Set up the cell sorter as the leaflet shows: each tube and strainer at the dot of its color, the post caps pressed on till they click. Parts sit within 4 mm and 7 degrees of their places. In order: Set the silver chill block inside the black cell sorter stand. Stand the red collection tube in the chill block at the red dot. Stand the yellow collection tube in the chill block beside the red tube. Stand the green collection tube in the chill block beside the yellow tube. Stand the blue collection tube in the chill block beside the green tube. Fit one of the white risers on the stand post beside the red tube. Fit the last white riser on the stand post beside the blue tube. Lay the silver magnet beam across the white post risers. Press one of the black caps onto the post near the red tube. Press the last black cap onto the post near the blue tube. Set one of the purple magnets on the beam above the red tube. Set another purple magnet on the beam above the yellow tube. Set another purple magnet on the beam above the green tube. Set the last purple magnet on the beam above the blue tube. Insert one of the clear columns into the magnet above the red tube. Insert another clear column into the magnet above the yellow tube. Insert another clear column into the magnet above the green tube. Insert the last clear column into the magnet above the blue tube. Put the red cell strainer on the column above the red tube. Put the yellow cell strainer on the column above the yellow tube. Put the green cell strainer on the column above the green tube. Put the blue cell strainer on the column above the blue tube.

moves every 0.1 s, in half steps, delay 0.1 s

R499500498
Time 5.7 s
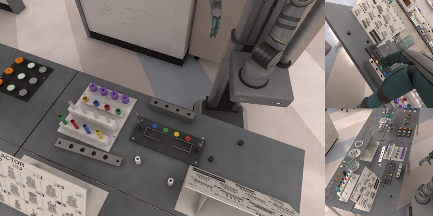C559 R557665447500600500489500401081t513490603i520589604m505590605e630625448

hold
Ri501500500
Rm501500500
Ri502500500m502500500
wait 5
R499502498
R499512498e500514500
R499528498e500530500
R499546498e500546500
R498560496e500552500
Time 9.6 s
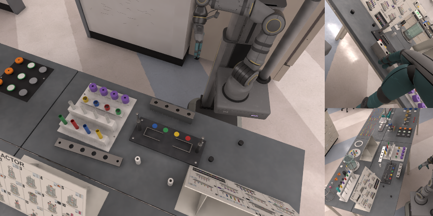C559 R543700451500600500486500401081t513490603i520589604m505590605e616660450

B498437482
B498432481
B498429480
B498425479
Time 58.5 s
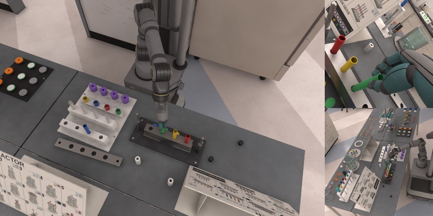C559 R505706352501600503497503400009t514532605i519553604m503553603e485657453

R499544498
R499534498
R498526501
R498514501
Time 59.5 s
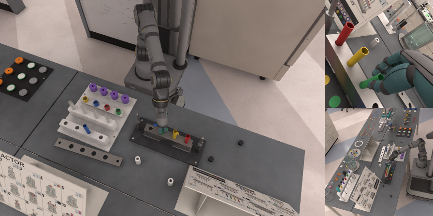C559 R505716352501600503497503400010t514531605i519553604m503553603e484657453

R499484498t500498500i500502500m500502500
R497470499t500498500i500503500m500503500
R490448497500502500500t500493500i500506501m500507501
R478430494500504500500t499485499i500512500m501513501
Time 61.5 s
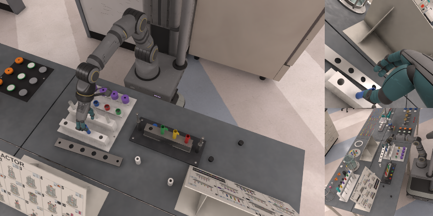C559 R429707351500600500460501408039t513514604i520565605m505565605e474659446

R476528505500504500500
hold
hold
hold
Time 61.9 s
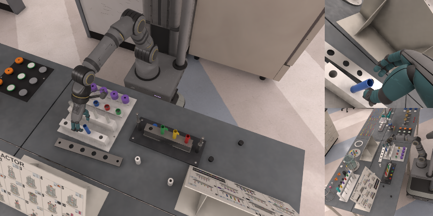C559 R424711352500600500457500410039t513514604i520565605m505565605e472660445

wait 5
R500516500
R500532500
R502542499
R500540500
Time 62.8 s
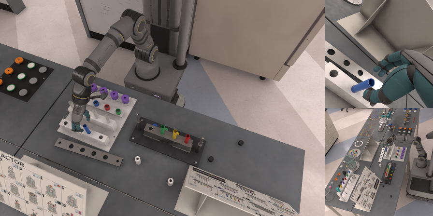C559 R424714352500600500457500410039t513514604i520565605m505565605e472660444

R500526500
hold
hold
hold
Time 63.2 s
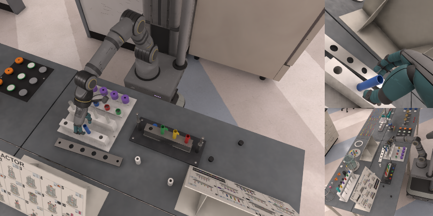C559 R424719352500600500457500410039t513514604i520565605m505565605e472660444

hold
Rt500507501i499497501m498497501
Rt500508500i499494499m498494498
Rt500508500i499494499m498493498
Rt501509499i500493499m499494498
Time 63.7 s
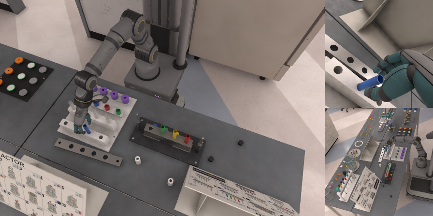C559 R424719352500600500457500410029t513520605i519561605m503561605e472660444

Rt501508499m500495499
Rt501508499i500495499m500495499
Rt501507499i499495499m500495499
Rt501506499i499495499m500495499
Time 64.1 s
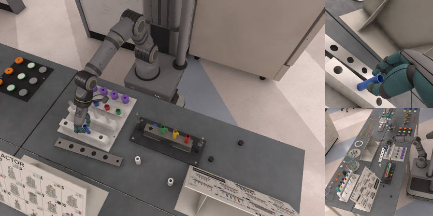C559 R424719352500600500457500410013t514529604i519554604m503554603e472660444

Rt500506499i500496499m501495499
Rt500507499i500496499
Rt499507499m501496499
Rt498508498
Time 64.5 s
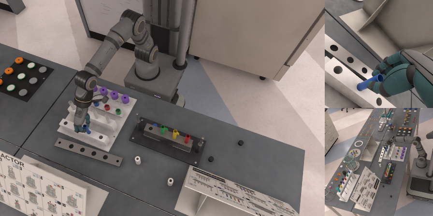C559 R424719352500600500457500410009t515530604i519552604m504552603e472660444

Rt498510497
Rt499511497m500496498
R499488498t500508498m500497499
R499468498
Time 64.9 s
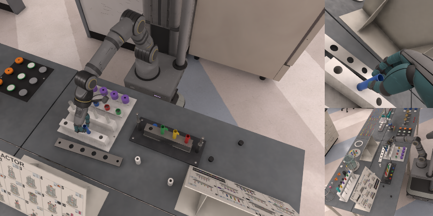C559 R424718352500600500457500410009t514531605i519552604m504552603e472660444

R499446498
R498428501m500496498
R504418500
R514412497500498500500t500506498m500497499
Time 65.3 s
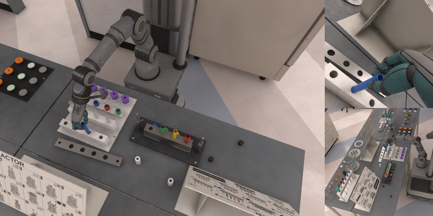C559 R424710352500600500457500410009t514531605i519552604m503552603e472660445

R540414492500494500500
R573422487500490500500
R604438485500486500500
R624452486500482500500
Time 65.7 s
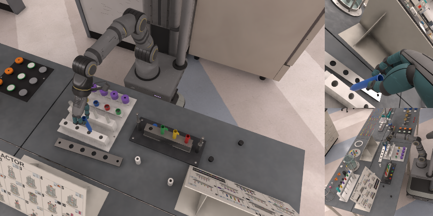C559 R432696351500600500461500408009t514531605i519552604m503552603e473659445

R633468491500480500500
R637478496500480500500
R637488502500480500500
R637496508500480500500
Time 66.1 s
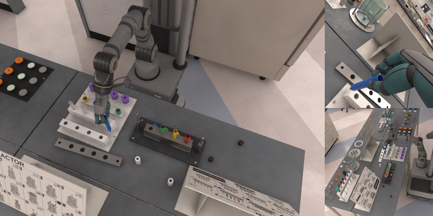C559 R454691349500600500471500404009t514531605i519552604m503552604e478658449

R637502517499480498500
R635510524499480498500
R626520528501480497500
R616530530502482499500
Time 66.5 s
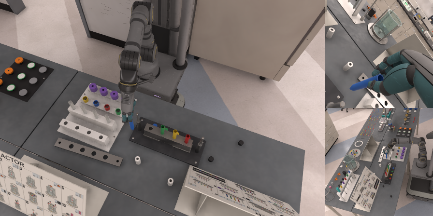C559 R477691352500600499482499402009t514531605i519552604m503552604e482656455

R590538526502486499500
R561538518
R532532510500494500500
R513520505
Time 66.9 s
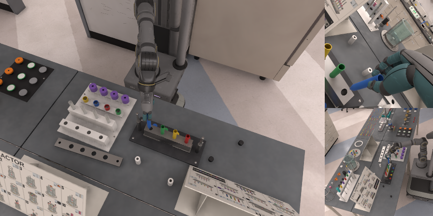C559 R492697356500600500489500401009t514531605i519552604m503552604e484656460

hold
hold
hold
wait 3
R496500500
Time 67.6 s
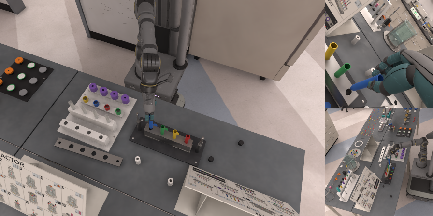C559 R493699357500600500490500400009t514531605i519552604m503552604e484656461

hold
hold
R497498499
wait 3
R500504500504500500500
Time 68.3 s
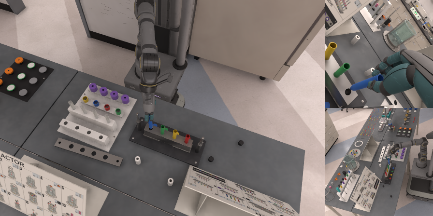C559 R492699357500600500490500400009t514531605i519552604m503552604e484656461

R501506502510500503500
R501514502510500503500
R498522501
R497532499
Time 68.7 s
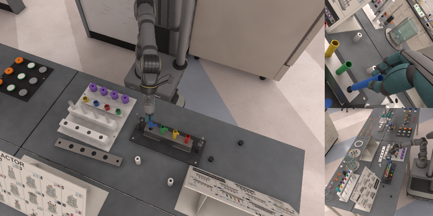C559 R493700357498600504490504401009t514531605i519552604m503552604e484656459

R497542499
R498548501
R500550500
R500548500
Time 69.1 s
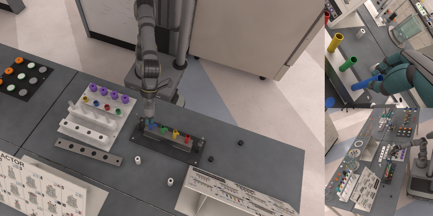C559 R492707357498600504490504401009t514531605i519552604m503552604e484656459

R499544498
R497536499
R498526501
R498514501
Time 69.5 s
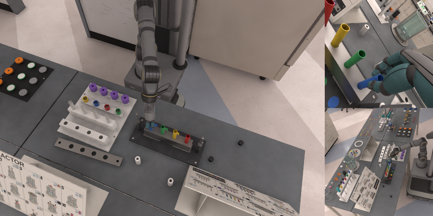C559 R493714357498600505490504401009t514531605i519552604m503552604e484656458

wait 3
Rt500503499i500498499m500498499
R497498499t500501500i500500501m500499500
Rt500499500i500501500m500501500
R497496499t500499500i500502500m500502500
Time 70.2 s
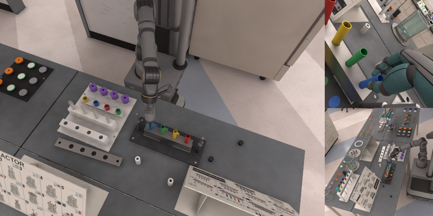C559 R493715357498600504490504401010t514530605i519553604m503552604e484656458

R499490498t500498500i500503500m500503500
R499478498t500497500i500503500m500503500
R499462498t499487500i500510501m500510501
R499448498t499483499i501516501m501515501
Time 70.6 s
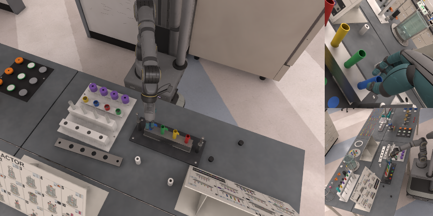C559 R493713357498600505490504401016t514527605i519556604m503556604e484656458

R499444498i501513501m502512501
R499450498i501506501m502506501
R499466498t500496500m501500501
Ri500498500
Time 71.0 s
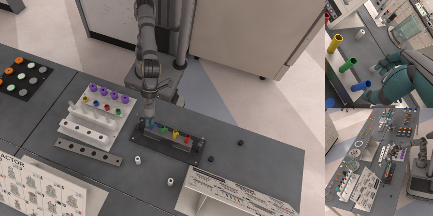C559 R493705357498600504490504401045t513512604i520570606m505569605e484656459

hold
hold
hold
B500503500
B500514500
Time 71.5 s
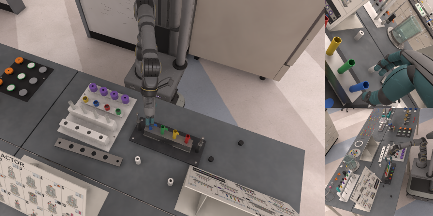C559 R493704356498600504490504401045t513510604i520568605m505568606e484656459

B500529500
B500545500
B501556501
B501562501
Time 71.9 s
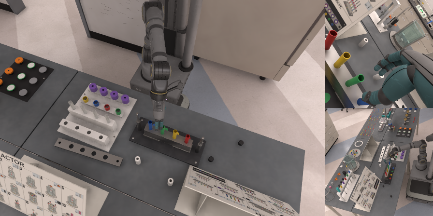C559 R504704352499600504490504401045t513510604i520568605m505568606e493656455

B501563501
B500560500
B500552500
B500539500
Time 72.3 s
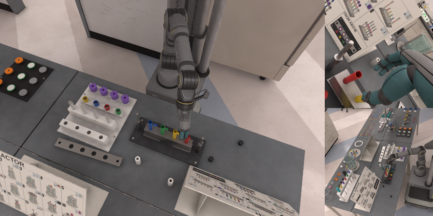C559 R527704342498600505491504401045t513510604i520568605m505568606e516656446

B500523501
hold
hold
hold
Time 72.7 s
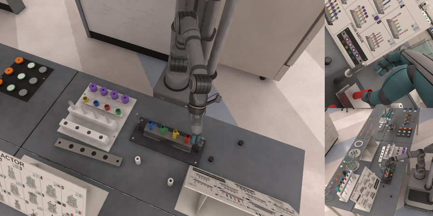C559 R535704340498600504491504401045t513510604i520568605m505568606e526656442

hold
hold
hold
R488490492
R475482480500502500500
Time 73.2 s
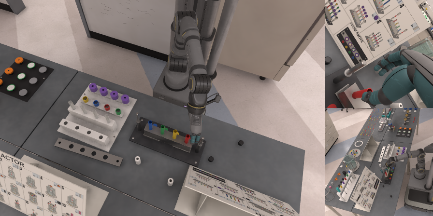C559 R535704340498600504491504401045t513510604i520568605m505568606e526656442

R453490459497504499500
R437508441497506499500
R428530424497506499500
R430546414497508499500
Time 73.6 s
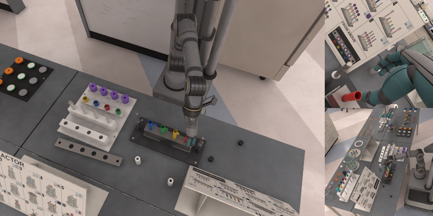C559 R529702334499600504489504401045t513510604i520568605m505568606e525657437

R436558407496508500500
R448566405496508500500
R458572403496506500500
R467576403495506498500
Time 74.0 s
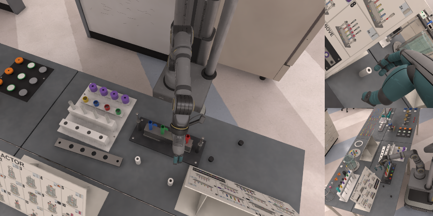C559 R519711320499600503485503401045t513510604i520568605m505568606e522661423

R476578415495506498500
R484574429
R493562451
R496548469498502501500
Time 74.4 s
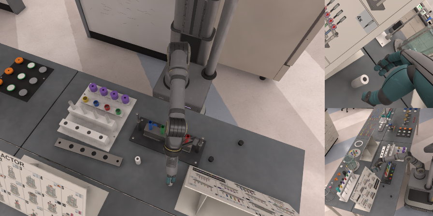C559 R514723305500600501482501402045t513510604i520568605m505568606e519668409

R498528486
hold
hold
hold
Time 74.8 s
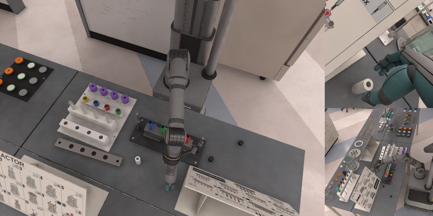C559 R513730301500600500481500402045t513510604i520568605m505568606e519672405

hold
hold
hold
R501500502
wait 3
R498514501t500503500i500497500m500497500
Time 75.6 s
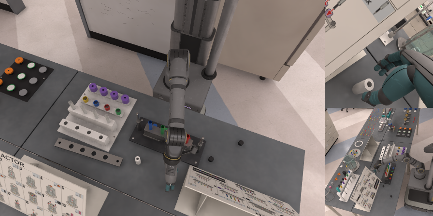C559 R514730301500600500481500402045t513510604i520568605m505568606e519672405

R499530503t500505500i500495500m500494500
R499540503t500505500i500495500
R499538503t500505500i500495500m500494500
Rt500504500i500494500m500494500
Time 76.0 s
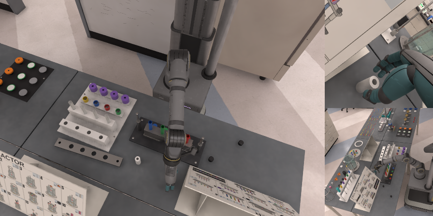C559 R514734301500600500481500402036t513515604i520563606m505562606e519672405

R499512503t499504500i500494500m500494500
Rt499504500i500494500m500494500
Rt500504500i500494500m500494500
Rt500504500i500494500m500494500
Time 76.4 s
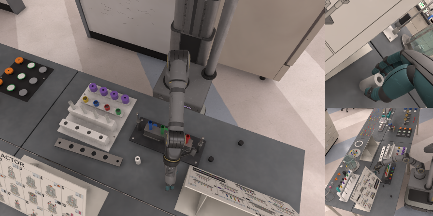C559 R514737302500600500481500402024t512519605i520556606m505555606e519672404

Rt500505500i500494500m500494500
Rt500505500i500494500m500494500
Rt500500499i500494500m500499499
Rt500505499i499498499m500497498
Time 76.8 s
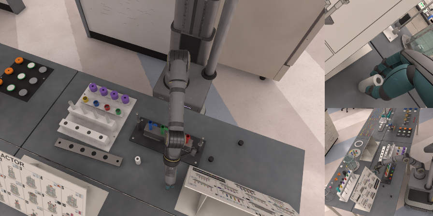C559 R514737302500600500481500402016t513521605i520550606m505550607e519672404

Rt501510497i499497498m500496497
Rt501514497i499497498m500495498
Rt501511498
Rt501509498
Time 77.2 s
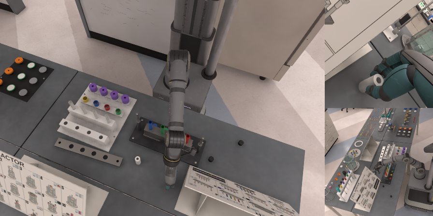C559 R514737302500600500481500402015t513523604i520550605m505550605e519672404

hold
R500488500t500508498
R499468503t500507499m500496499
R503442512i499497499
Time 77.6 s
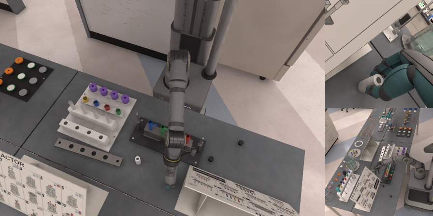C559 R514736302500600500481500402015t513522604i520550605m505550606e519672404

R507420527499498498500t500506499
R516404545499496498500m500497498
R525398561500494500500
R533396571500492500500
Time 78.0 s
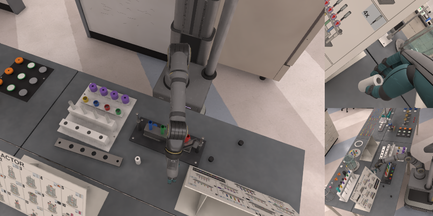C559 R516723306501600500482500402016t513522605i520550605m505550606e520668409

R540400577500492500500t500507498
R549402577502492499500t500508498m500496499
R556406579502492499500
R565410575502490499500
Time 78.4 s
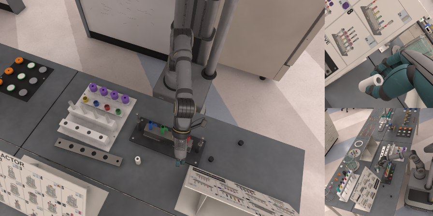C559 R523707319500600499486499401016t513522605i520550605m505550606e522661422

R573416574502490499500
R579428567502490499500
R581442560503490501500
R569464547
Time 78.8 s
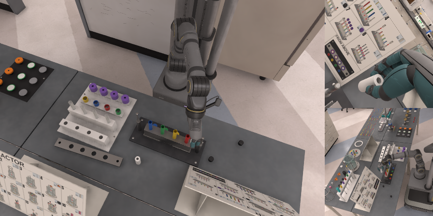C559 R535693330500600500492500400016t513522605i520550606m506550606e525657433

R552490531500494500500
R531508518
hold
hold
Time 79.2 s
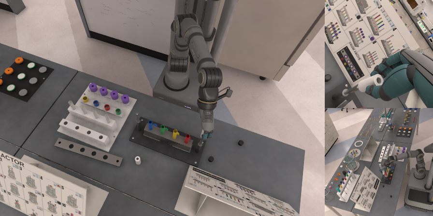C559 R544691336500600500495500400016t513522605i520550606m506550606e526657438

R500500500502500499500
hold
hold
hold
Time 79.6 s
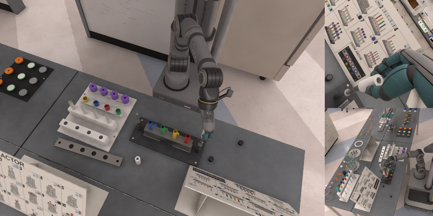C559 R544692336500600500495500400016t513522605i520550606m506550606e526657438

hold
hold
R497500499
R497500497
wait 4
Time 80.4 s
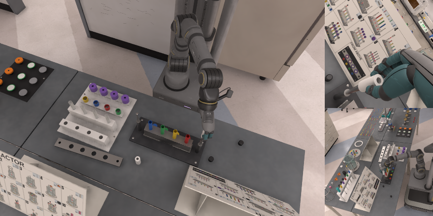C559 R544692336500600500495500400016t513522605i520550606m506550606e526657438

R497502499499500503500
R497506499498500505500
R497508499
R499510498500500504500
R497510499
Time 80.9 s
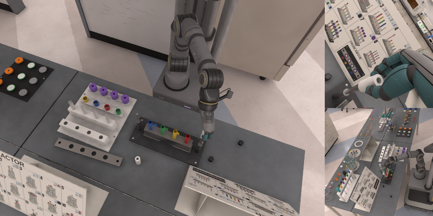C559 R544693335498600500495499400016t513522605i520550606m506550606e526657438

R499510498
R498510501
R498510501
R498512501
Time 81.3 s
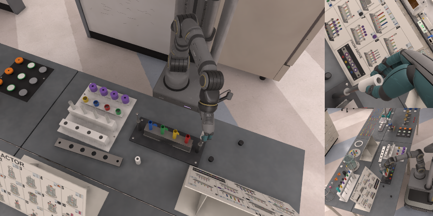C559 R544695335497600500495500400016t513522605i520550606m506550606e526657438

R497510499
R497508499
hold
hold
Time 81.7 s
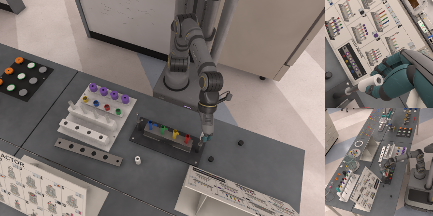C559 R544696335497600500495500400016t513522605i520550606m506550606e526657438

hold
R500508500
R500518500
R498532501
R497540499
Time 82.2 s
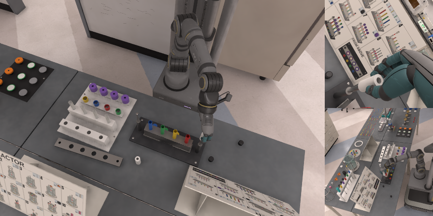C559 R544698335497600500495500400016t513522605i520550606m506550606e526657438

R497548499
R497550499
R498550501
R498544501
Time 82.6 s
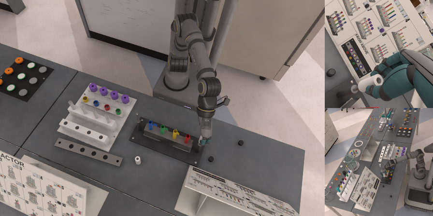C559 R544705335497600500495500400016t513522605i520550605m506550606e526657438

R498534501
R497524499
R497514499
hold
